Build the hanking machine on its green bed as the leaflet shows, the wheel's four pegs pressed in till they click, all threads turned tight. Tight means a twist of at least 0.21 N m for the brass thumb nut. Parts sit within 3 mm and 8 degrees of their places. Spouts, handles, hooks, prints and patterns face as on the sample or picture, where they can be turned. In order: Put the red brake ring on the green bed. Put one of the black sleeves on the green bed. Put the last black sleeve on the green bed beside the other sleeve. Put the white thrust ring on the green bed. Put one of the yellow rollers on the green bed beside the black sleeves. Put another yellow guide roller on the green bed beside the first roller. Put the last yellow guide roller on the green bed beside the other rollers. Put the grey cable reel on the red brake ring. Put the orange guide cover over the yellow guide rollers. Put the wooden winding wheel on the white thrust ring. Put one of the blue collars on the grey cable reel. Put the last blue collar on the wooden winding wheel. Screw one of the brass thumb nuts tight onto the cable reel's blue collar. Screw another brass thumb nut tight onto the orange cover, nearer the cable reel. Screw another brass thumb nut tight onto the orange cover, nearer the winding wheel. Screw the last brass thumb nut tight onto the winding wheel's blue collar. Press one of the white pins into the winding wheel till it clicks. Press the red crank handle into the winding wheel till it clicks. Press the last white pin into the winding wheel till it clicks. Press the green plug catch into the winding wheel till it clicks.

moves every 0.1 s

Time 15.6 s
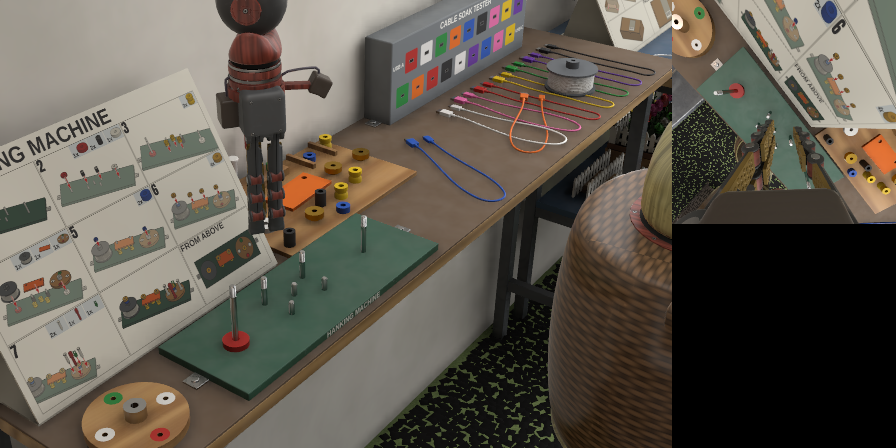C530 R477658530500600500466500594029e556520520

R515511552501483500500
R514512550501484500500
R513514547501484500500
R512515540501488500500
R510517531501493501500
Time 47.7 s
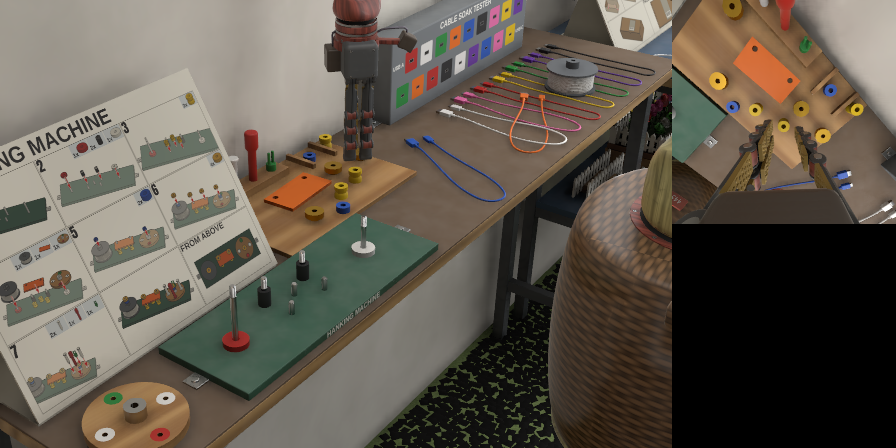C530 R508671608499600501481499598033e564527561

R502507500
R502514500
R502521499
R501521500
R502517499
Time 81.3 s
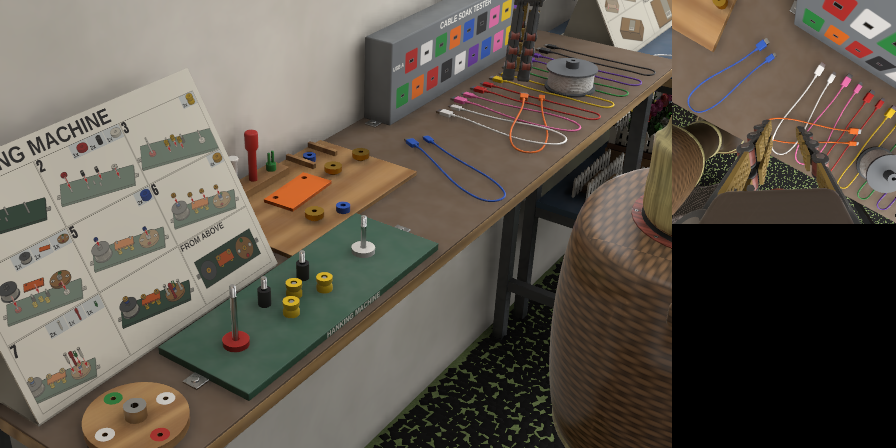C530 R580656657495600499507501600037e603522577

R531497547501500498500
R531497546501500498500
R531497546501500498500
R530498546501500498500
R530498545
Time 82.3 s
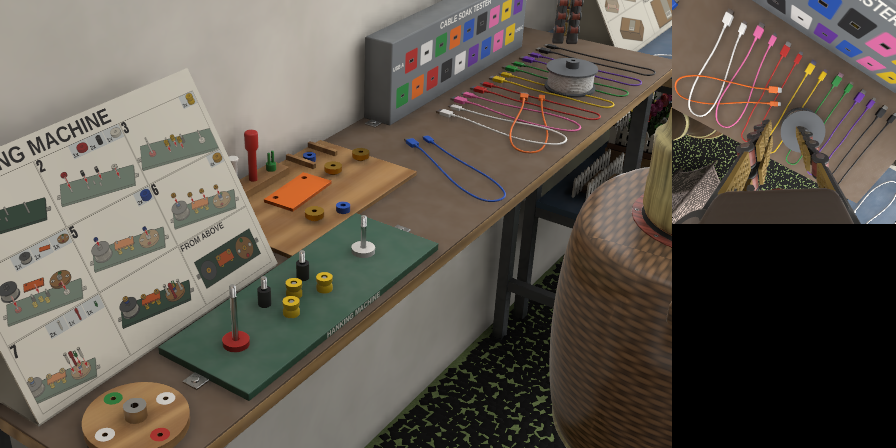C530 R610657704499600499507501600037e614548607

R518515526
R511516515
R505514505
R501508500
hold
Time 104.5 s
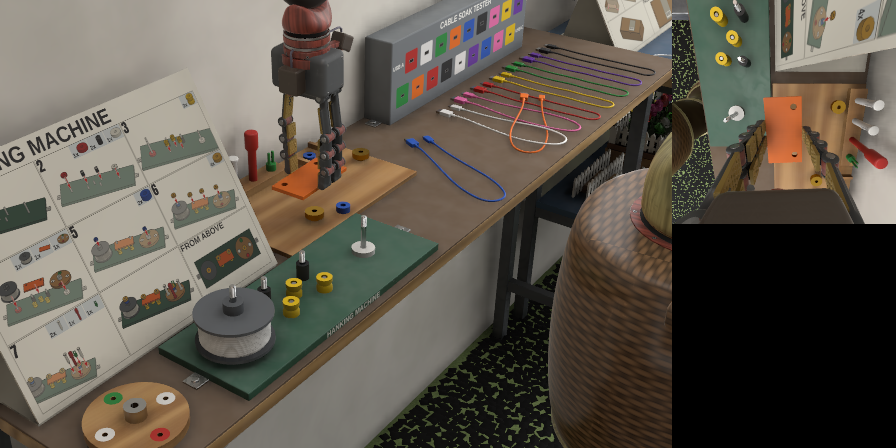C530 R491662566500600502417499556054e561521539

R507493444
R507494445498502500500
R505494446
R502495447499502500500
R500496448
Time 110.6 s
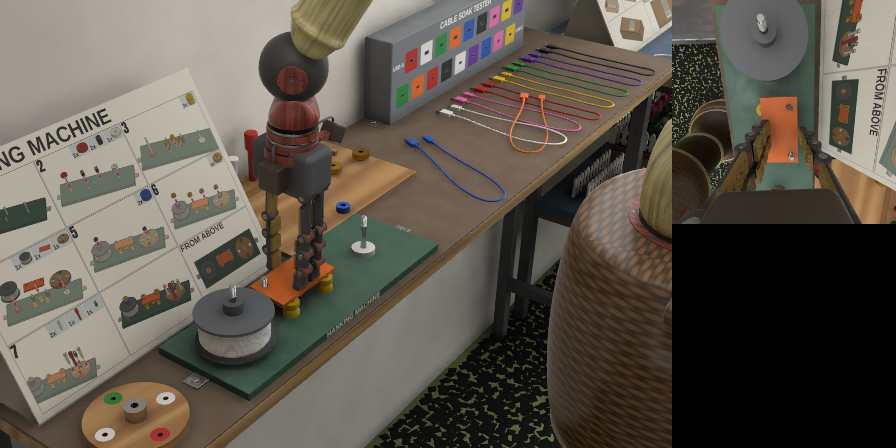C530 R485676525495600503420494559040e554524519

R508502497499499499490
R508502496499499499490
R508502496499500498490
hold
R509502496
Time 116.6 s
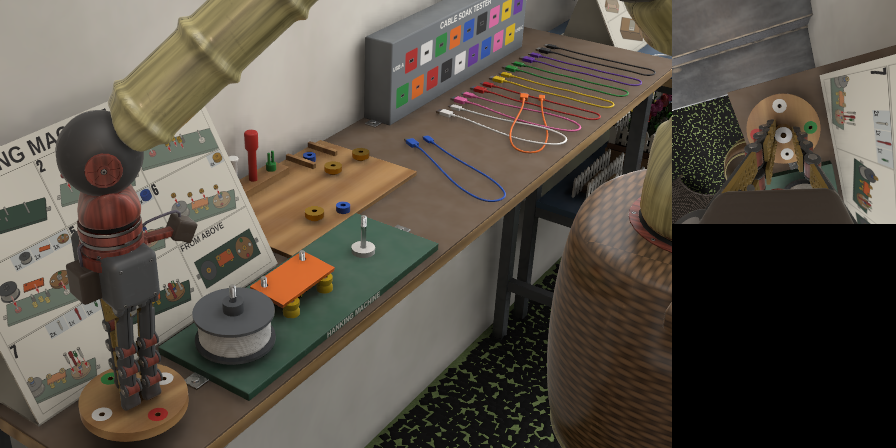C530 R444673463499600500435499576023e530548489

R501483500
R501492500
R501496500
hold
hold
hold
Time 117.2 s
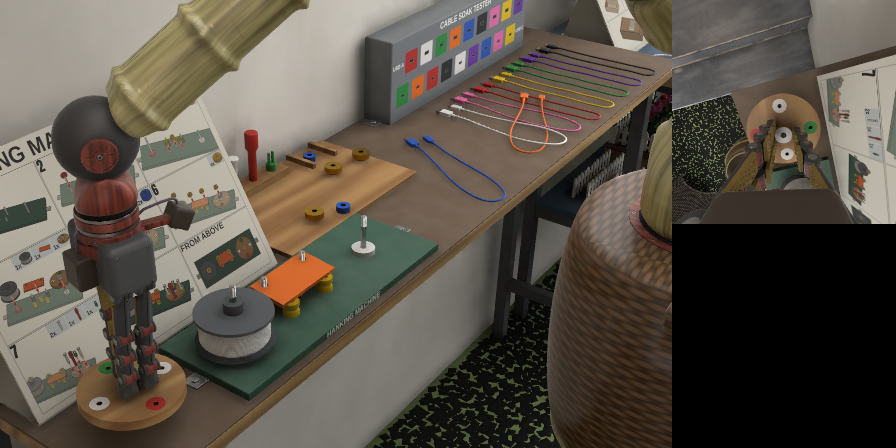C530 R444670463500600500435499576023e530546489

hold
R502490501
R503481502
R506468507500499500500
R511462514
R519460524500499500500
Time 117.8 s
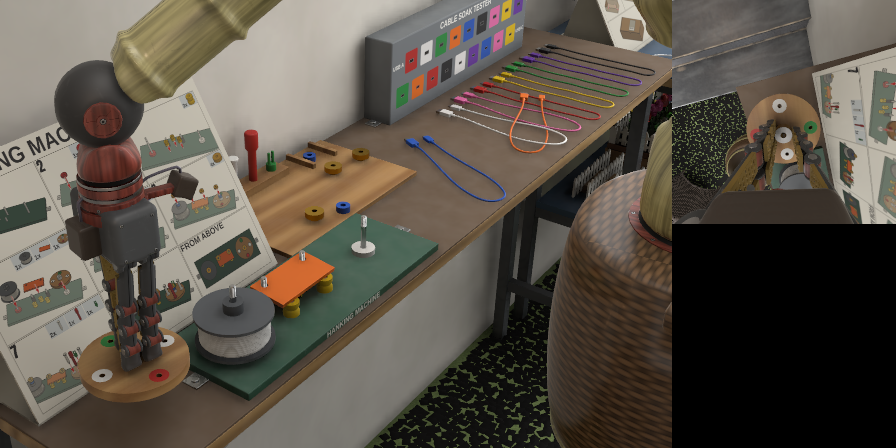C530 R445660466499600500434499575023e535539492

R526466533500498500500
R530474540500498500500
R532482543500498499500
R534489545500498499500
R534494545500498499500
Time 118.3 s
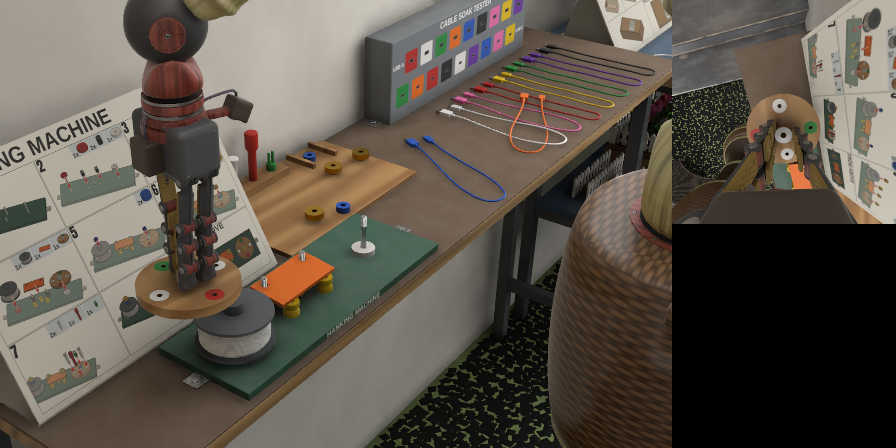C530 R460649486499600499432500573023e549524503

R534497546501498499500
R535499546501498499500
R534500546501497500500
R535501545
R533501544500498500500
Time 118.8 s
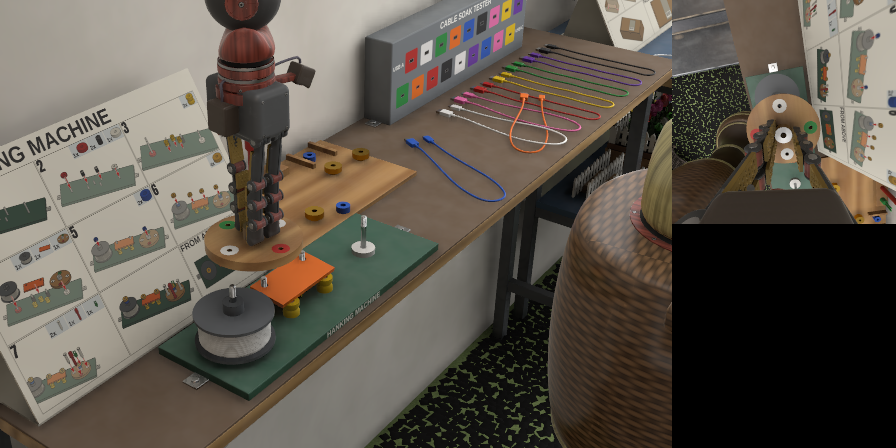C530 R477649509499600500429499570023e561516513

R533501543500498499500
R532501542500498499500
R530502541501498499500
R528503537e508495513
R525504533501499500500
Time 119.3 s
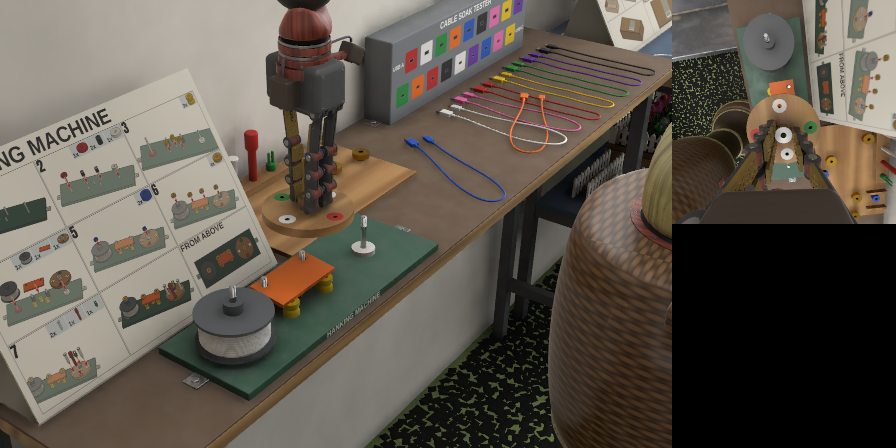C530 R493651531500600499426500568023e570512521

R520505526
R515506518
R508506509
R504507503
R502505501
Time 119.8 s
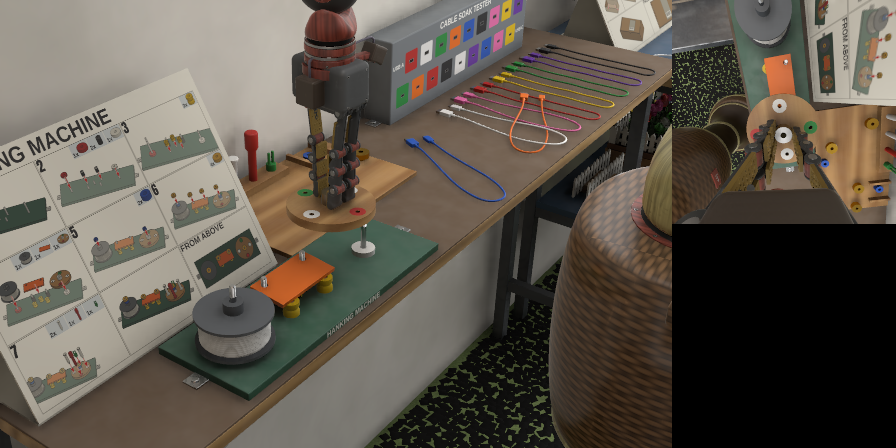C530 R499655539500600500426500567023e571512525

hold
hold
hold
hold
R505498505
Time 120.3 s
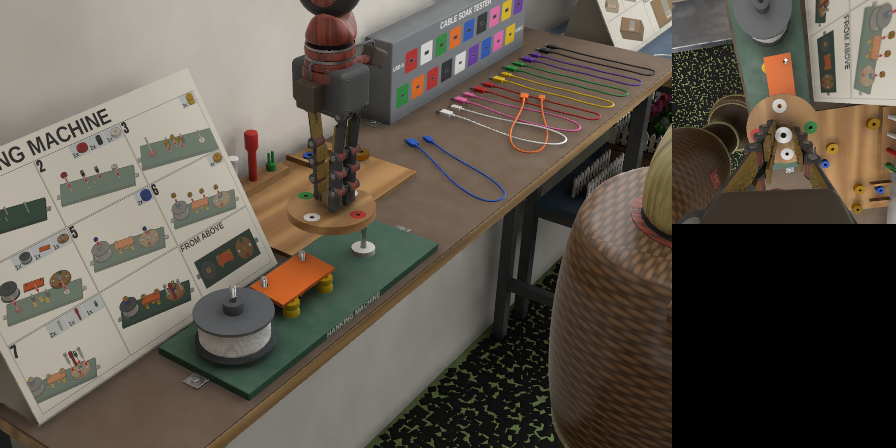C530 R499656539499600500426500567023e571512525

R511498511
R517498517
R520498521
R520500521
R518503519
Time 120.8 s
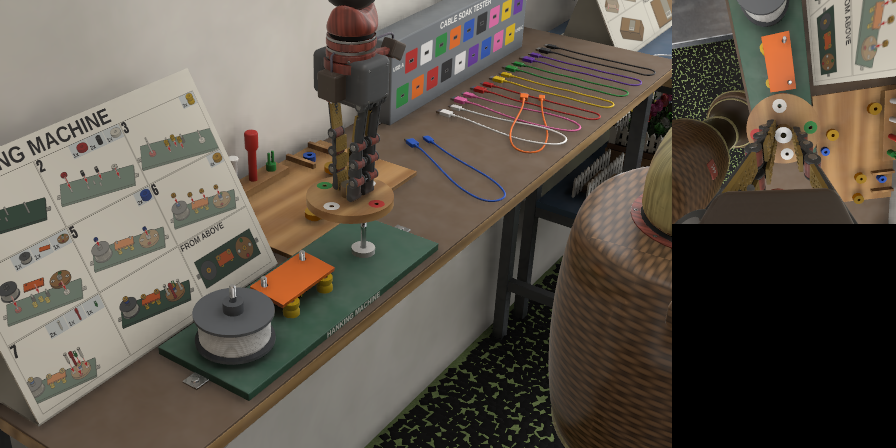C530 R506656547499600499426500567023e575511528

R514507514
R510510509
R506512504501500501500
R503512501502500502500
R503511499502500502500
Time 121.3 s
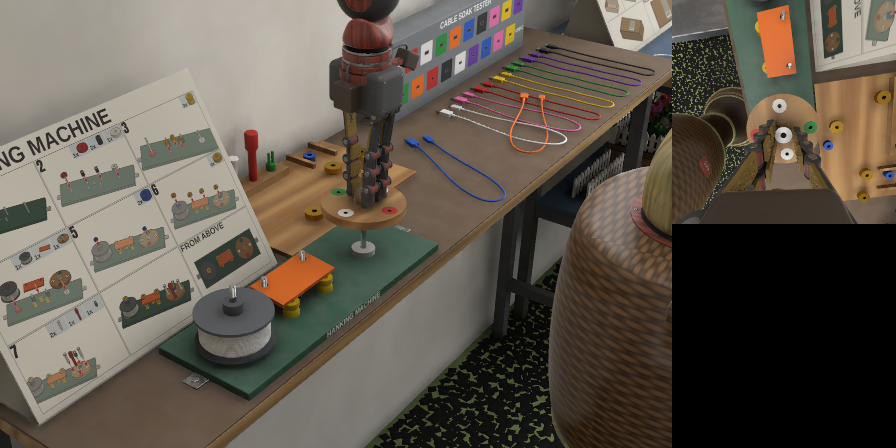C530 R510662552498600501426498567023e574512530

R502509499502500502500
R502508500
R502509500
R502510500
R502508500
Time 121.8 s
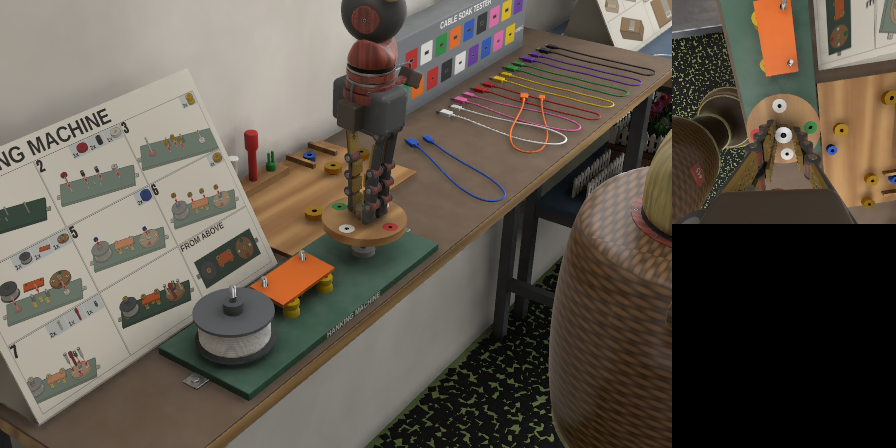C530 R510668551497600502426496567023e571515531

R502503500
hold
hold
R501501500498500499500
R500505501497500497500
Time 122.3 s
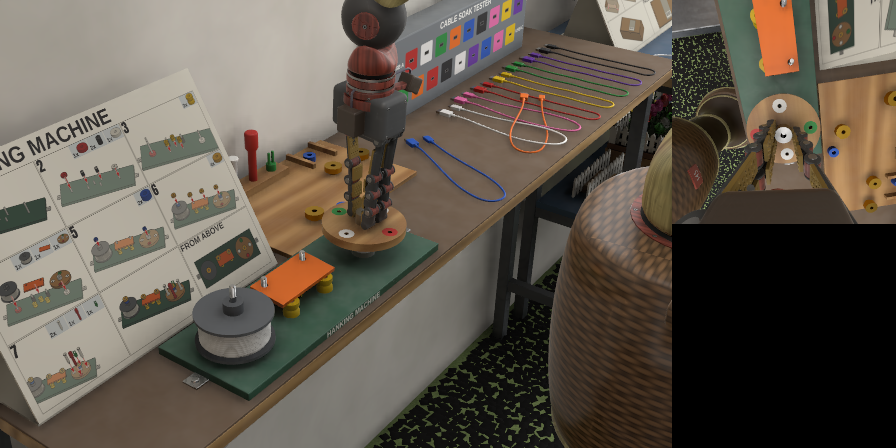C530 R510670551497600502426496567023e570516531

R500510501
R500514501499500499500
R501513500
R502510500500500501511
R502505500
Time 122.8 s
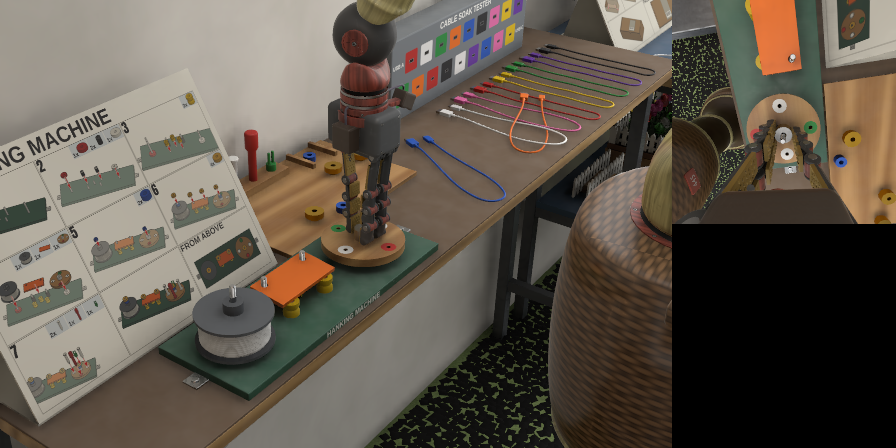C530 R510677551499600499426500567023e564520534

R502501500500500500500
hold
hold
hold
hold
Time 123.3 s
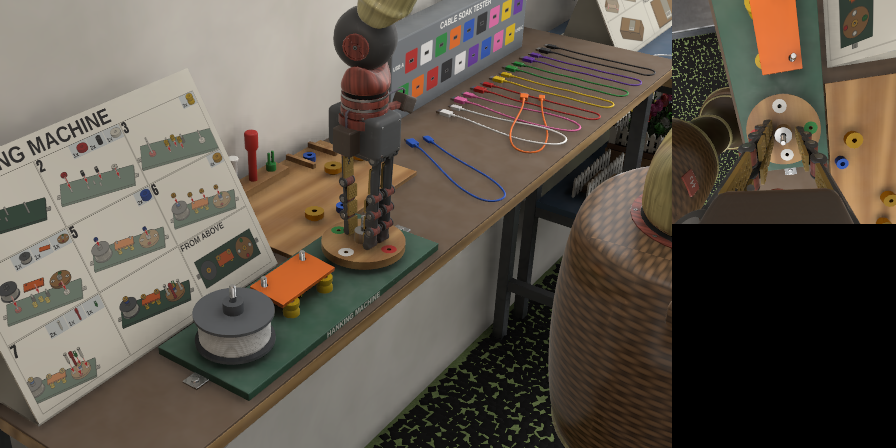C530 R510677551500600500426500567034e563520534

hold
R501497501
R501490501
R501481500
R501472500
R501468502
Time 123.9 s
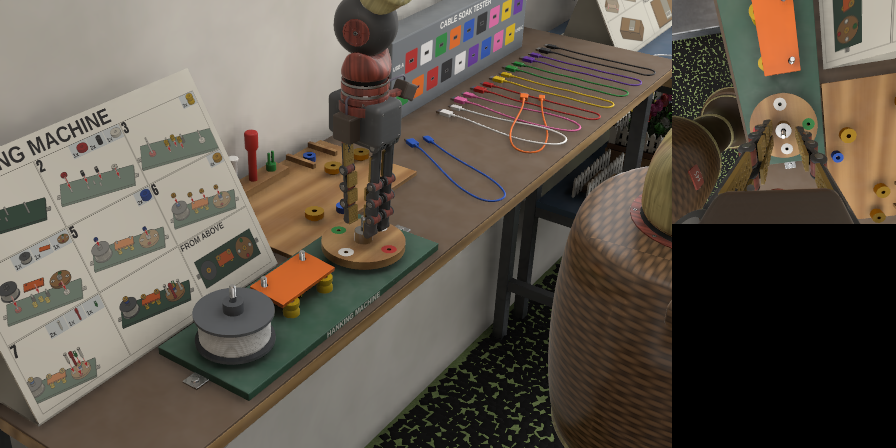C530 R510671551499600500426500567034e568517532

R499472512500501500500
R496480524500502500500
R492489540500504499500
R489496551501505499500
R490505553501506499500
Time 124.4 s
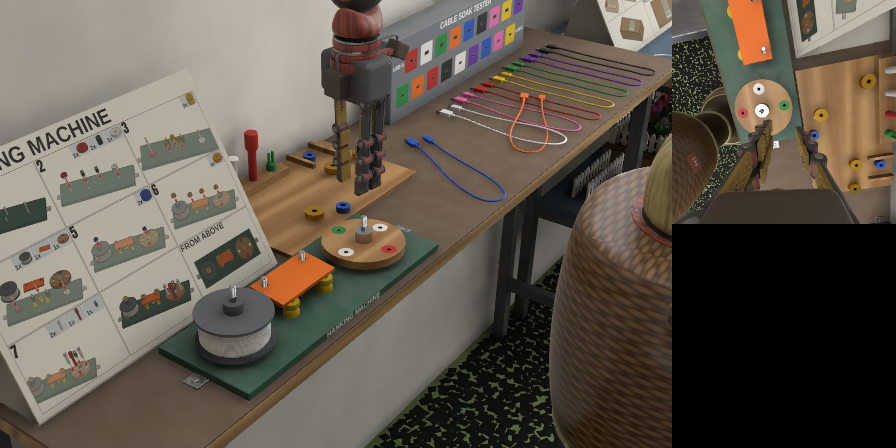C530 R507662566500600500429500571034e570516537

R491511549501506500500
R494518537
R497523524502503501500
R499521511
R500515503
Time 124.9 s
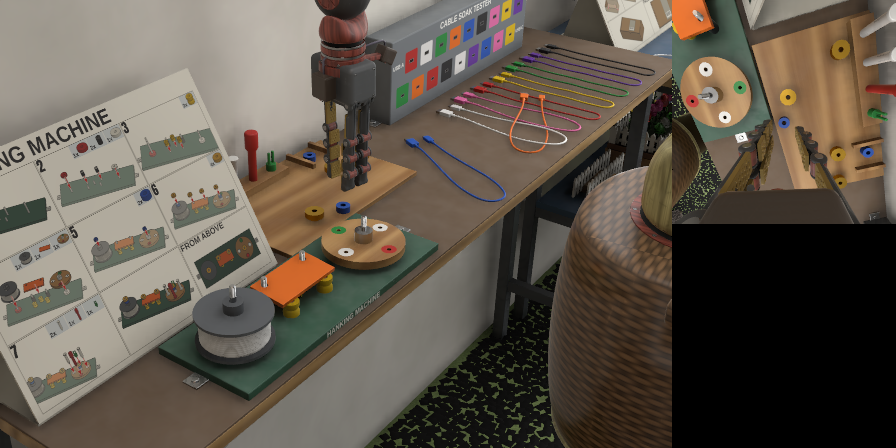C530 R503672583500600501435500576034e562524548

R501506499
R502502499500500500500
hold
hold
R502504500
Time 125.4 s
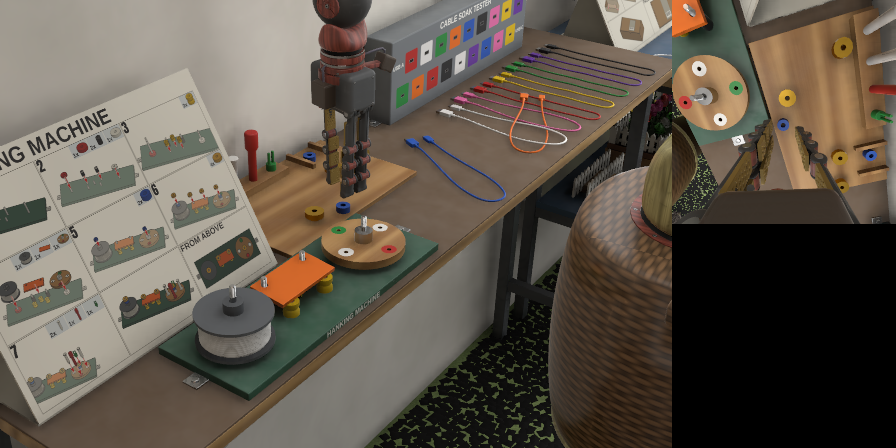C530 R503674583500600501435499576034e561525549

R502510499
R502515499
R500516500500500501500
R501513500
R502508500
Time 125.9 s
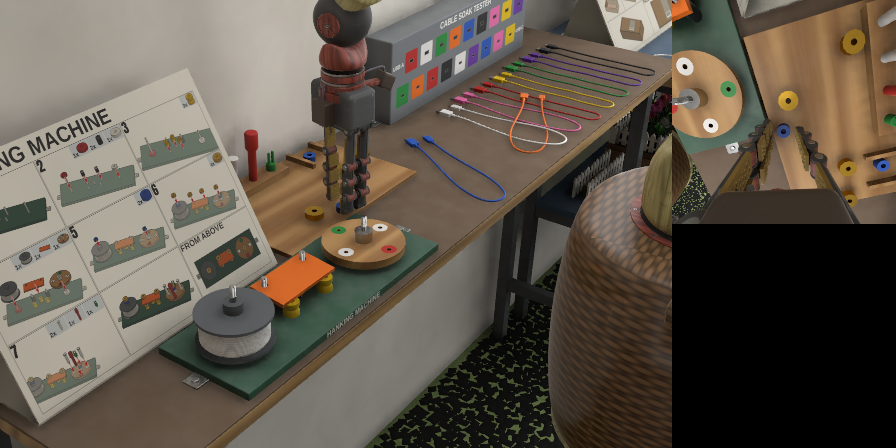C530 R503682583500600501435499576034e557529551

R502502500
hold
R501499500
R501499500500500500465
hold
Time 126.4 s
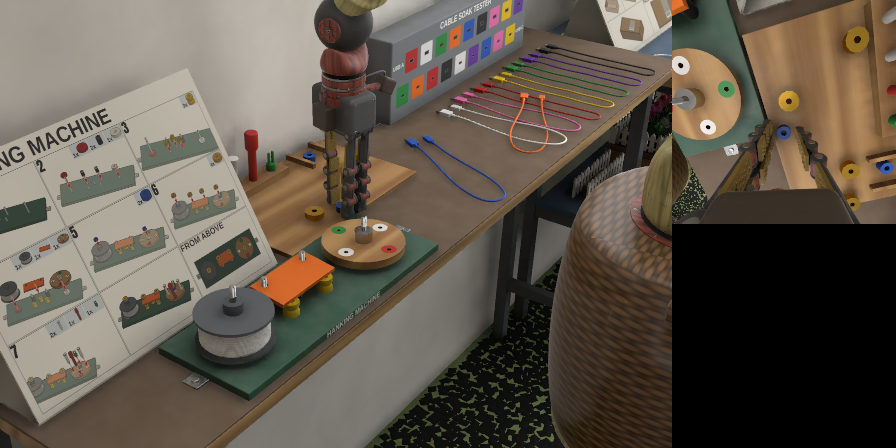C530 R503683583500600501435499576034e557529551

hold
hold
hold
hold
hold
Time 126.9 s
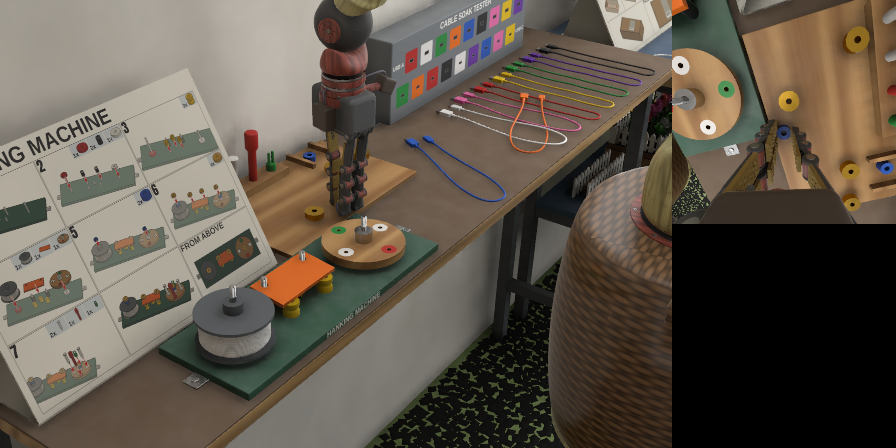C530 R503683583500600501435499576020e557529551

hold
R501495500
R501488500
R501481500
R501475500
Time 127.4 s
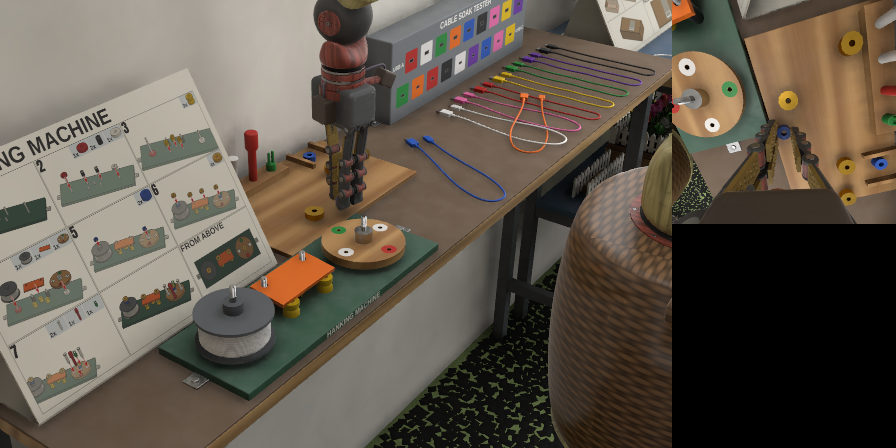C530 R503679583500600501435499576019e559527550

R501476501
R501480501
R502489500
R501495500
hold
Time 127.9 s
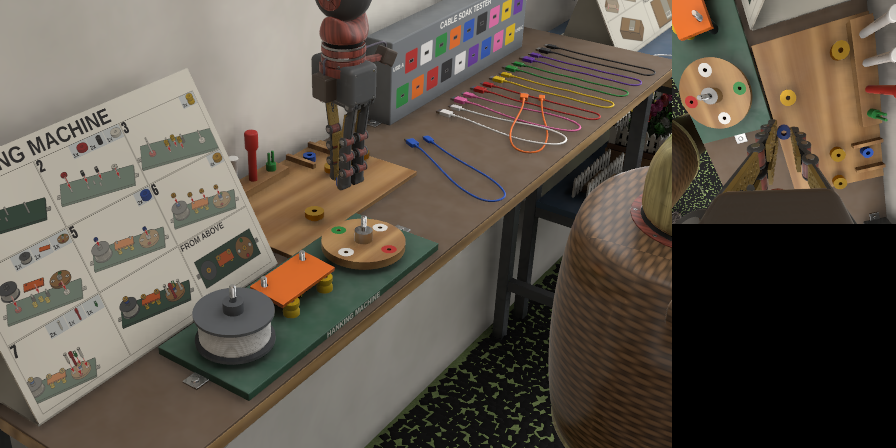C530 R503671583500600501435499576019e562523548

hold
hold
R500492495
R497486489
R491482476
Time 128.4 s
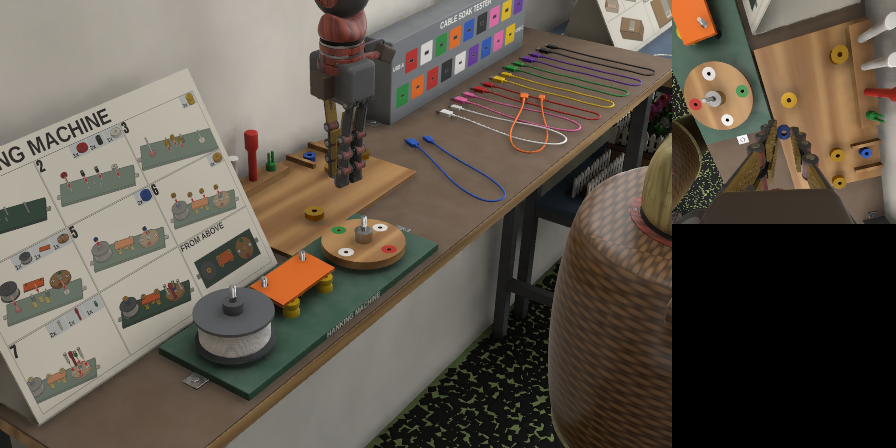C530 R502669581500600501435499576019e563522546

R487482464
R482482454
R480483450
R480485448
R480485447
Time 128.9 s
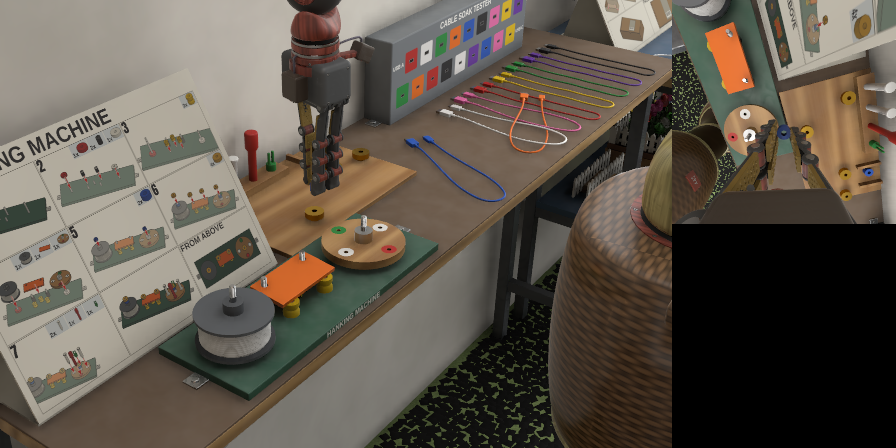C530 R493661558500600502435499576019e563518533

R480486447
R480487447
R479488447
R479487447
R480488448
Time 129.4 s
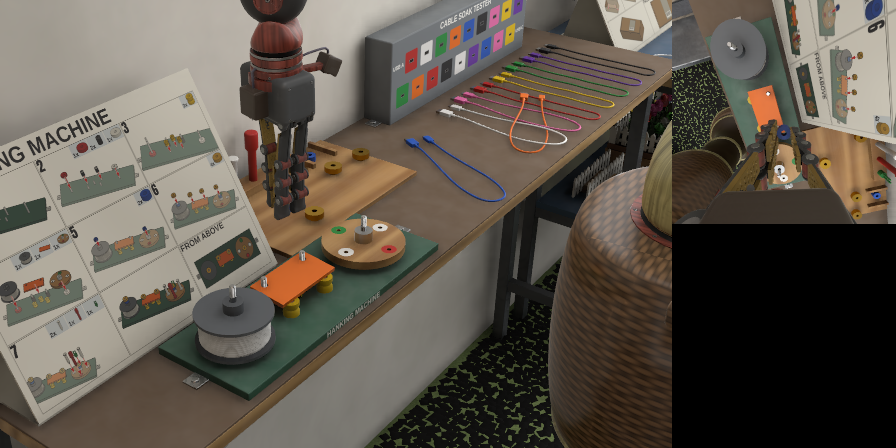C530 R482655530500600502435499576019e561517521

R480489449
R480489451
R481490452
R484492456
R486494461
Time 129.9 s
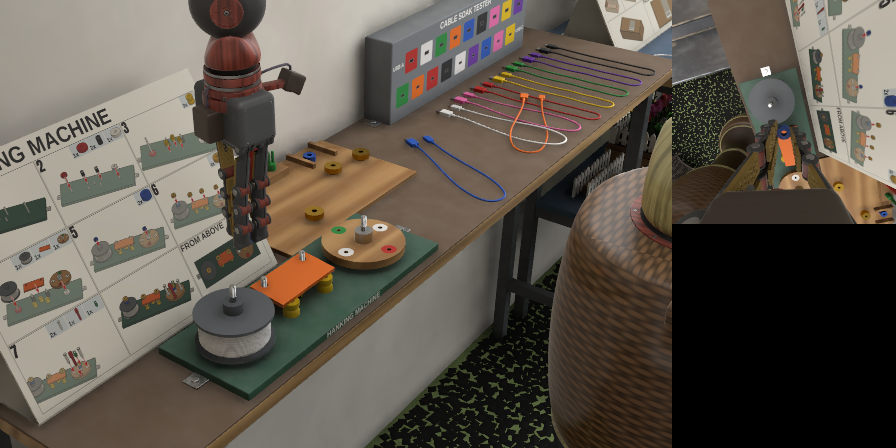C530 R471650505500600501435499576019e556519511

R488496469
R492500478
R497505489
R500507497
R501504500
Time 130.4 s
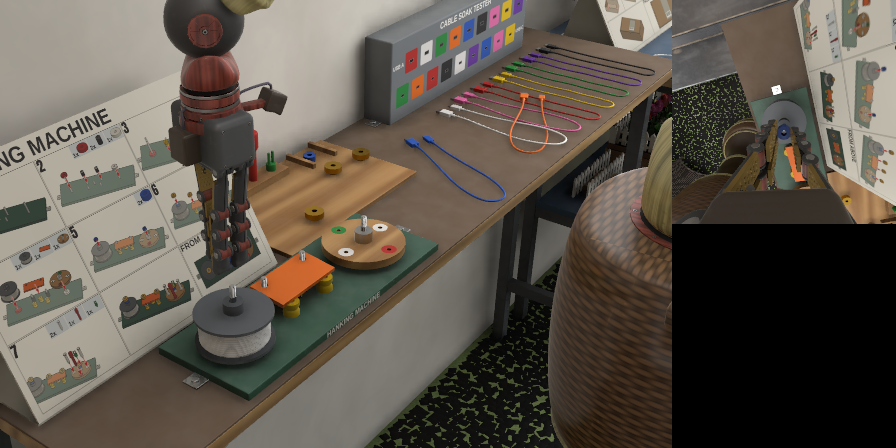C530 R467652495500600501435499576019e552522506

hold
R502498500
hold
R502499501
R505503504
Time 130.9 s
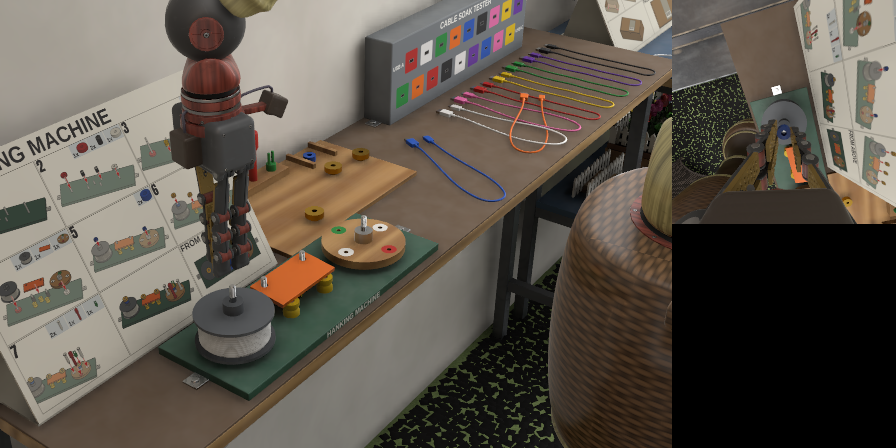C530 R467652495499600500435499576019e552522506

R508508506
R508511505501500501500
R505512502503500502500
R503512500503500502500
R502510499502500502500
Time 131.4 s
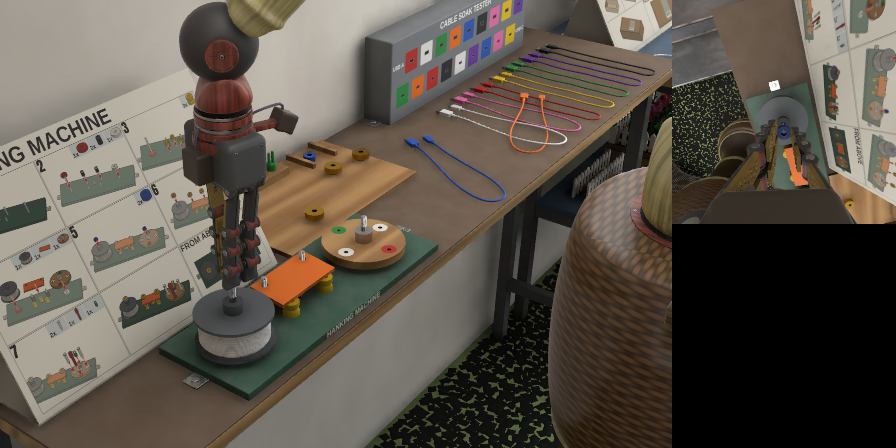C530 R470659496498600503435496576019e551523506

R502509500
R502509500
R502509500
R502507500
R502504500
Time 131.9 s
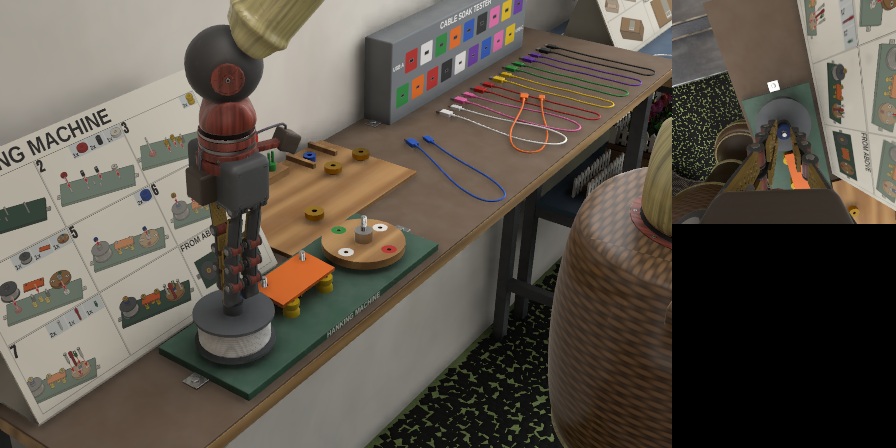C530 R469664496497600504435495576019e550525505

hold
hold
hold
R501500501499500498500
R501501502497500497511
hold
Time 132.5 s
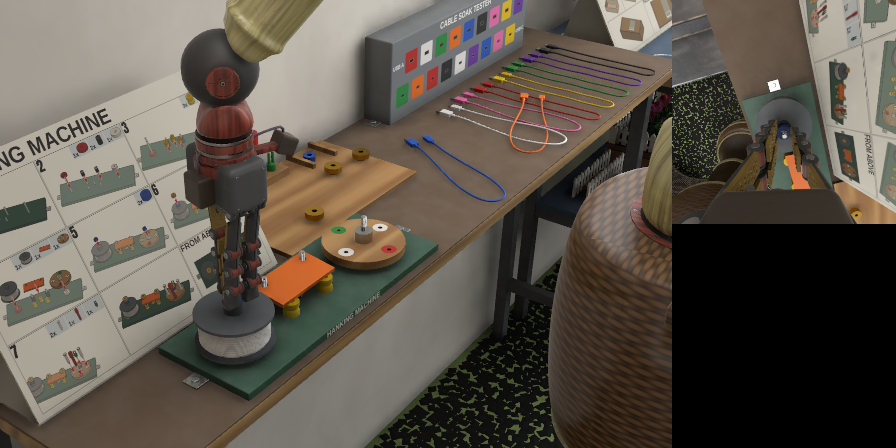C530 R469665496499600502435498576019e548527506

hold
hold
hold
hold
R501496500
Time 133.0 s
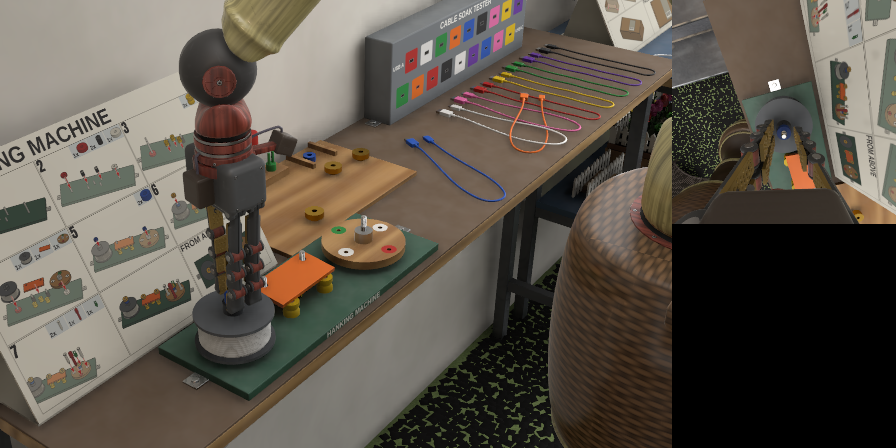C530 R469665497499600501435499576030e548527506

R501489500
R501482501
R502475503
R504473509
R507477522500499500500
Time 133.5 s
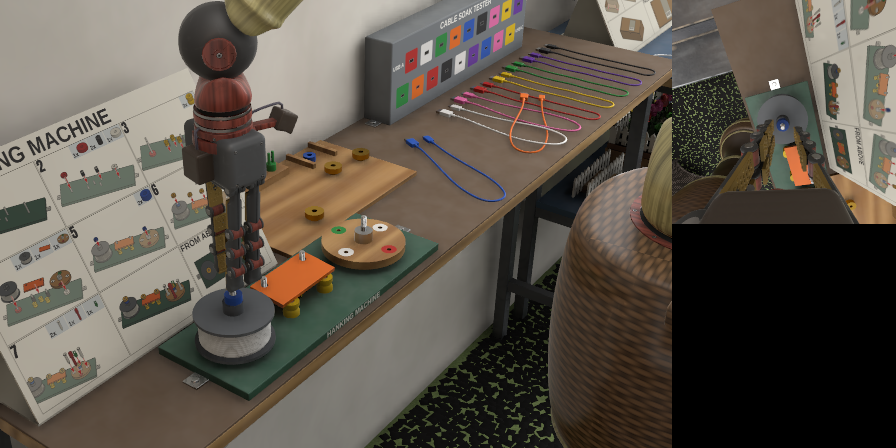C530 R470657498499600501435498576030e552523507

R512484537
R515492549500497500500
R516496555501496501500
R516501557502495501500
R515502556502495501500
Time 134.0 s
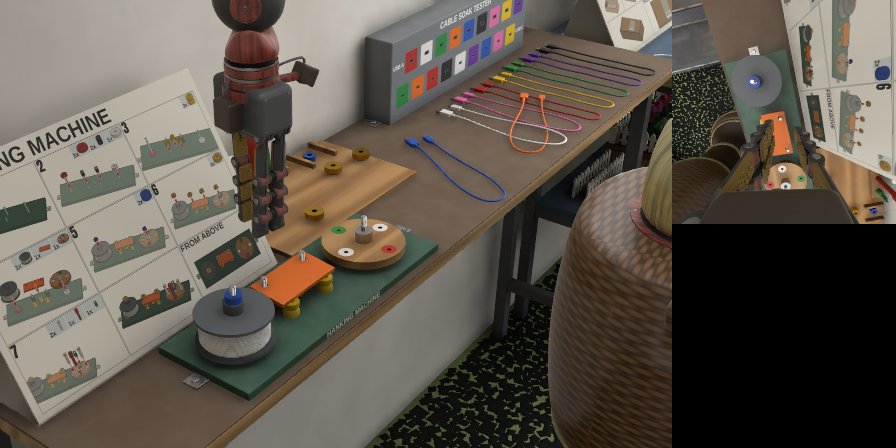C530 R476653522498600502431497572030e559518518

R514504556502495501500
R513505557502495501500
R513506558502495501500
R512506558502495501500
R511506557502495501500
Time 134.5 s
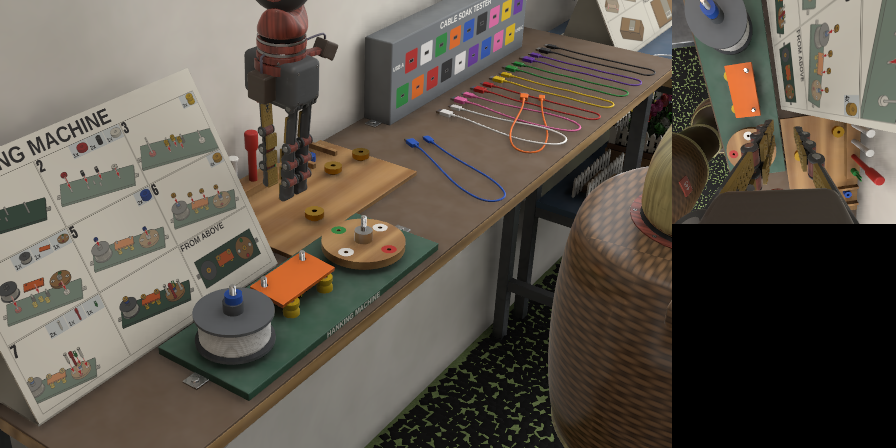C530 R482657552496600503424495565030e561518530

R510506557502495501500
R510506558502495501500
R509506558503495502500
R508506558503495502500
R507506557502495502500
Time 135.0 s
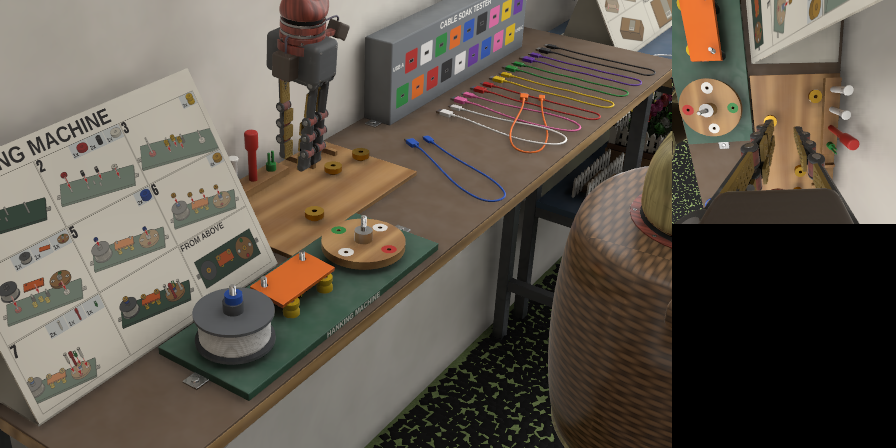C530 R487661581493600506419491558030e561522543

R506506557502495502500
R505507557502495501500
R505507555502495501500
R504508553502496502500
R504510550502497502500
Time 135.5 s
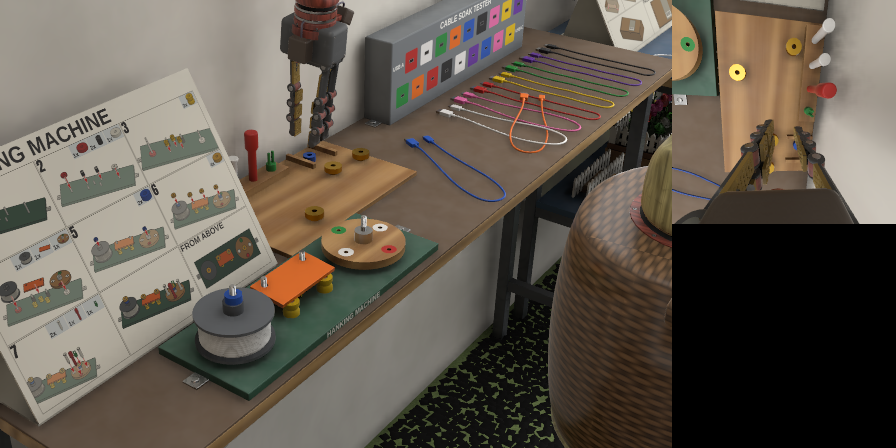C530 R489665610491599507414489550030e560528558

R504511546502498501500
R503513538
R502513528501499500500
R501513515
R500510505
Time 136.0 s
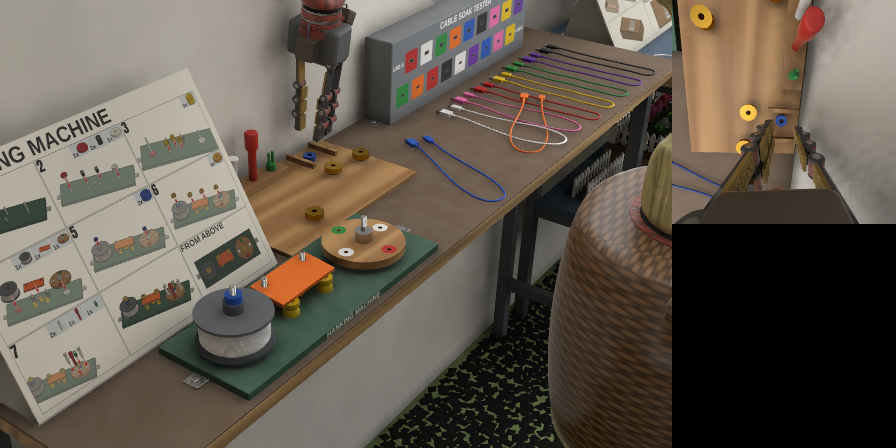C530 R490672628490599507413488548030e557537569

R501506499
hold
hold
hold
hold
hold
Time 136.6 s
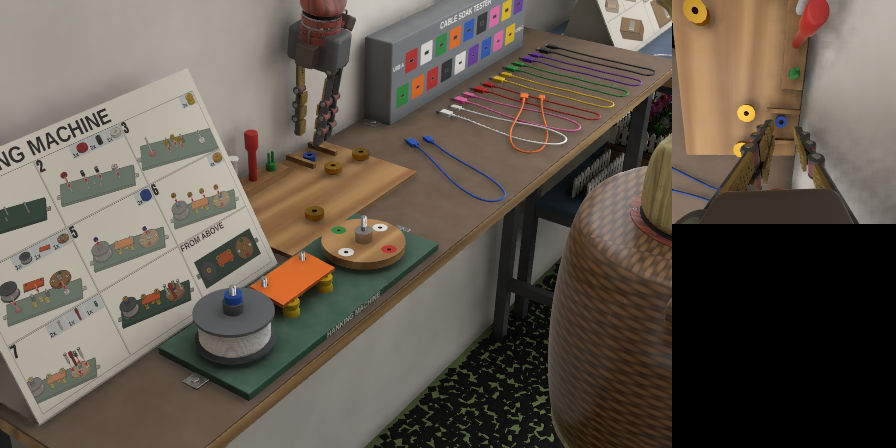C530 R490674628490599508413488548030e557538569

R500499499
hold
hold
hold
R501505500500498501497
R502511500501497500500
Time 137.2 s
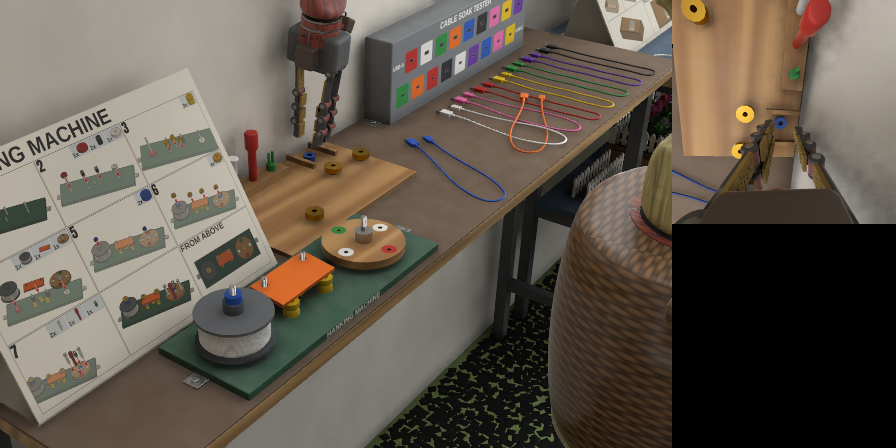C530 R490676628490599508412487546030e556538570

R503517499501497500500
R501517499501498500500
R502515499
R501509500
R501502500
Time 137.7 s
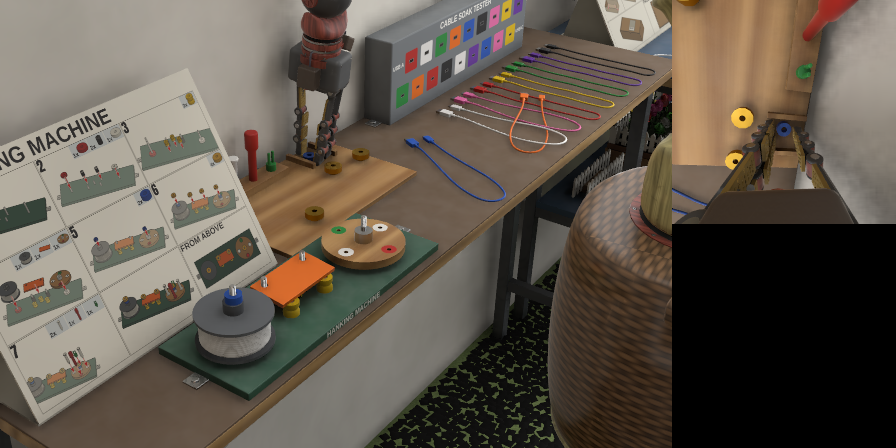C530 R490683628490599508411487544027e554542571

hold
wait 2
R501499500500500500473
hold
hold
Re496500503
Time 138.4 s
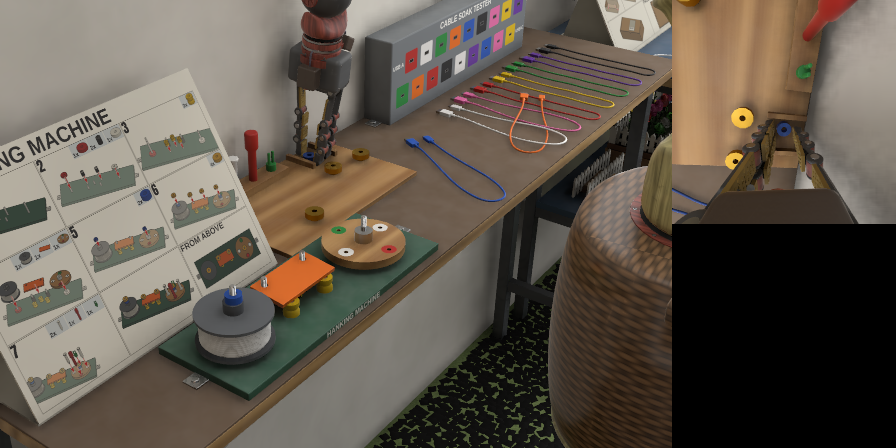C530 R490683628490599508411488544026e554543572

hold
hold
hold
hold
R501498500
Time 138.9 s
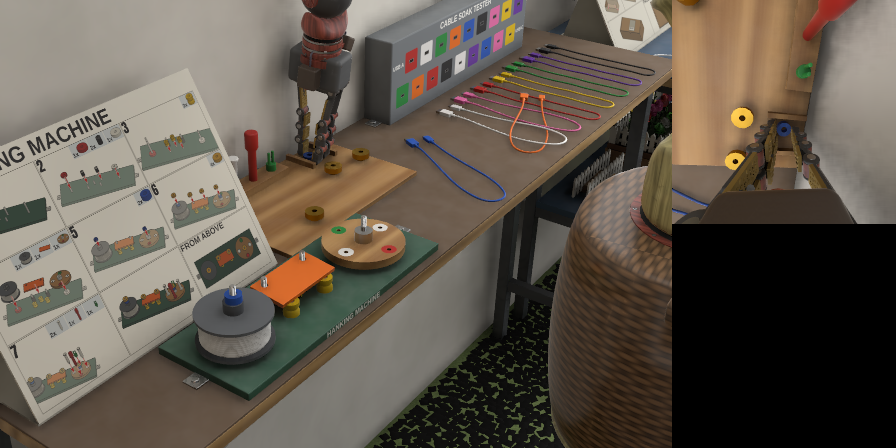C530 R490683628490599508411487544021e554542572

R501494500
R501489499
R501485499
R501484499
R500481500
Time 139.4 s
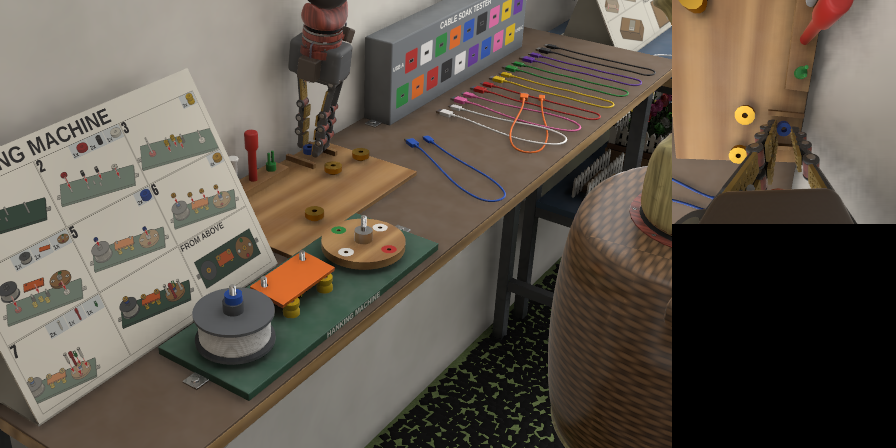C530 R490678628490599508411487544020e555539570

R500480500
R501483500
R501488499
R501493500
hold
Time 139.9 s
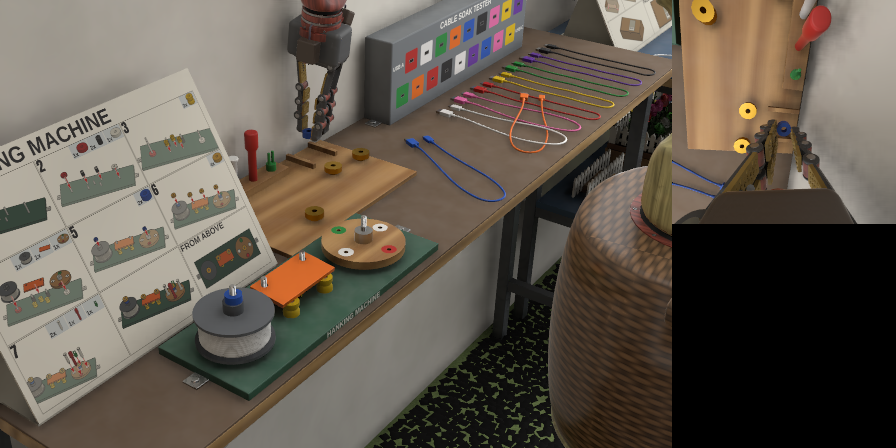C530 R490672628490599508411487544020e557536569

hold
hold
R502492494
R504487487
R507483475500501500500
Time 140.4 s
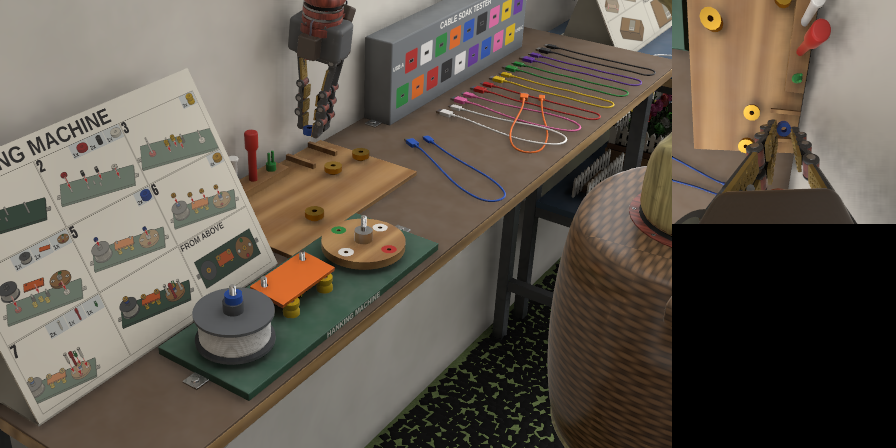C530 R491669625490599508411487544020e559534567

R511484463500502500500
R513485452500503500500
R514486447499504500500
R515488445499505499500
R515489446498506499500
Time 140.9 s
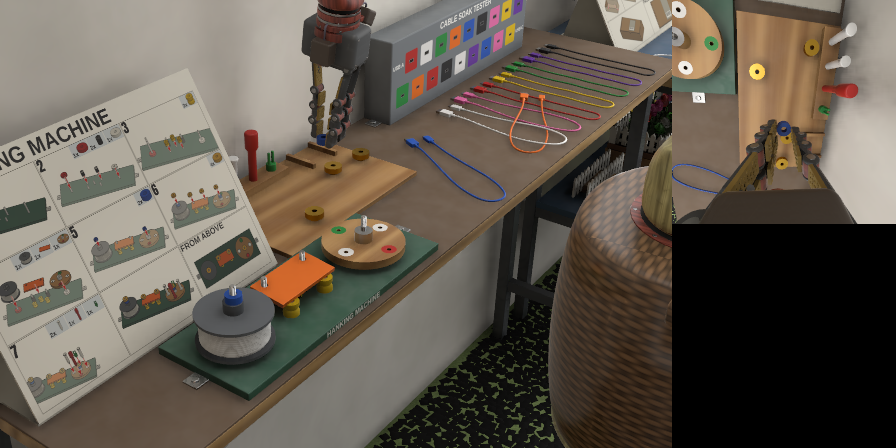C530 R497662599490599510415487550020e566522552

R515490446498506499500
R515491446498505499500
R515492446499505499500
R514492447499505500500
R514493449499505500500
